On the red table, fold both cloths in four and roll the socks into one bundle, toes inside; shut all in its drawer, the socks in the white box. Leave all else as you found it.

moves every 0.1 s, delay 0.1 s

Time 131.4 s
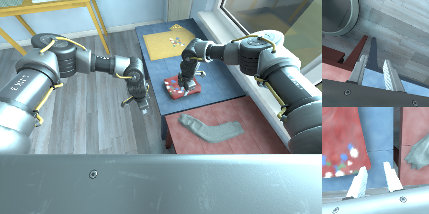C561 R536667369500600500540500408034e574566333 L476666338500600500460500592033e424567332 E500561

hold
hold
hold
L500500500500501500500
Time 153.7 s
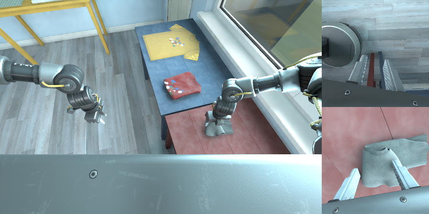C561 R577686321513599498599487492066e614574318 L426659320500600500500500600033e375557312 E500561

R500523497500507498500
R500512500
R499505499500500500460
R500505499500500501460
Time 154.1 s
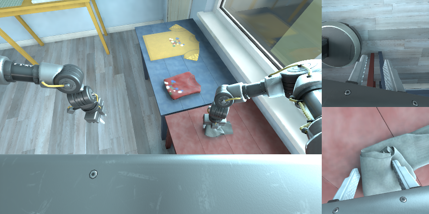C561 R577690321515599498598485488067e611578319 L426659320500600500500500600033e376557312 E500561

R500505499500500501460
R500505499500500502460
R497505499501499503490
R497506500501500503490
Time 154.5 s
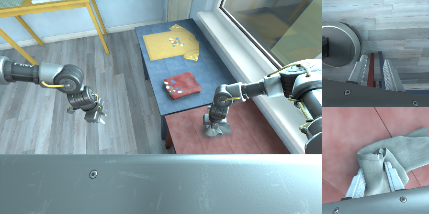C561 R578689321516599498598484489034e611578319 L426659320500600500500500600033e376557312 E500561

R498507500500500502490
R500506499500500502490
R498507499500500502490
R499506499500500502490
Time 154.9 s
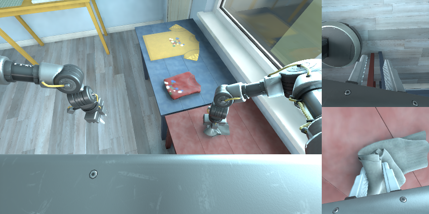C561 R577689321516599498598484488023e611578319 L426659320500600500500500600033e376557312 E500561

R499506500500500502490
R498507500500500503490
R498507499500500502490
R498507499500499502490
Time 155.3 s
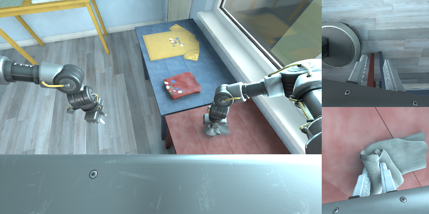C561 R577689321516599498598484488018e611578319 L426659320500600500500500600033e376557312 E500561

R499506499500499504490
R501499499501499513491
R503490499502499523491
R507485499503498528492
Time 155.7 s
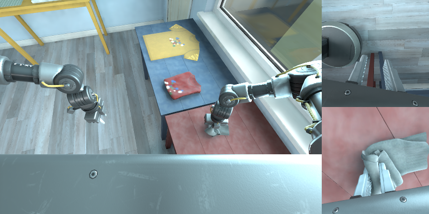C561 R578687320500600498599499489016e623575312 L427659320500600500500500600033e376557311 E500561

R509482500504498529492
R511483501503497529493e547486453
R512485502503496529500
R515487503503495529500
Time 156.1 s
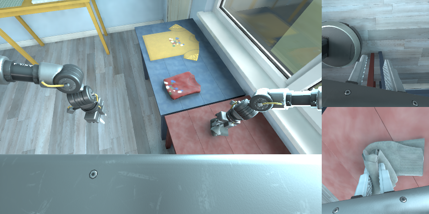C561 R582681321462592501592538493015e641570294 L426659320500600500500500600033e375557312 E500561

R518490502502495529500
R522495502502495529500
R525501501502496528523
R527510501501497520500
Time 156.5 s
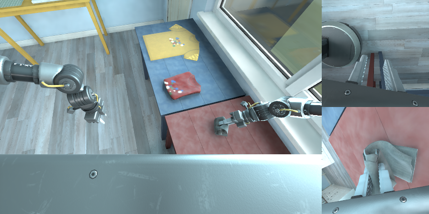C561 R592680322426567499567574500037e646574285 L426659320500600500500500600033e375557312 E500561

R528515501501498512500
R526505501
R524489501500499500500
R519477501500500491500
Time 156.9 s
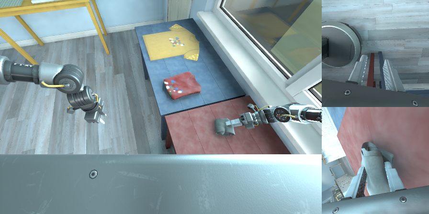C561 R602681322422563498563578501038e644579285 L426659320500600500500500600033e375557311 E500561

R512474500500500482503
R501476500500500474500
R491479501500500469515e509468497
R482485503500499466500e498481511
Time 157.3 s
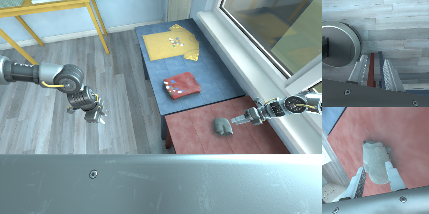C561 R603671322447585499585553501053e650563283 L426659320500600500500500600033e375557312 E500561

R476491506500499465514e484489532
R472496510500499465500e466495555
R472498510500500467500e452500565
R480498508501500478500e461502547
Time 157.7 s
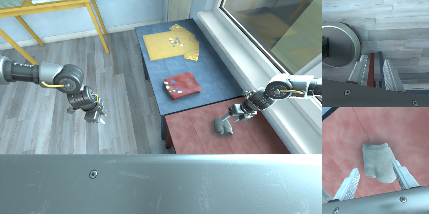C561 R593669325492600499600508502067e639560301 L426659320500600500500500600033e375557312 E500561

Re481500521
hold
hold
hold
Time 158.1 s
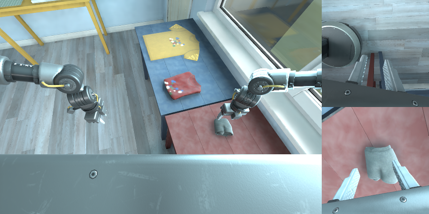C561 R591668326500600500600500502067e634560306 L426659320500600500500500600033e375557312 E500561

hold
hold
hold
R501501499
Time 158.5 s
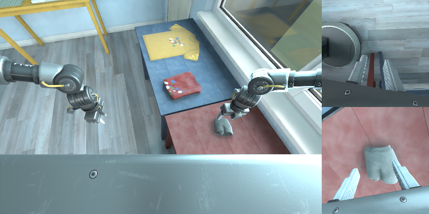C561 R591668326500600500600500502067e635560306 L426659320500600500500500600033e376557312 E500561

hold
hold
hold
hold
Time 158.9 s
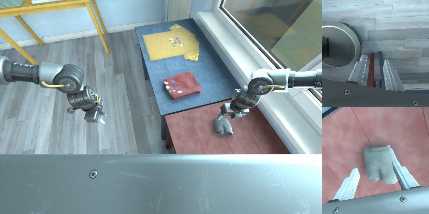C561 R591669326500600500600500502067e634560306 L426659320500600500500500600033e375557312 E500561

R502505496500501500517
R505512491500502500534
R507516488500503500500
R506518489500503500526
